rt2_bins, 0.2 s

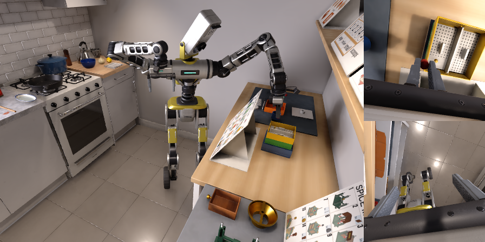R 364 -173 1185, 0 0 -100, 0 -100 0, 110. L 423 463 1041, 10 18 -98, 86 -51 -1, 17. Base. Camera 1391 -140 1632, -84 6 -53, 7 100 0

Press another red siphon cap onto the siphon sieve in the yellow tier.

0 128 128 128 128 128 128 0 146 116 114 129 127 127 255 128 128 128
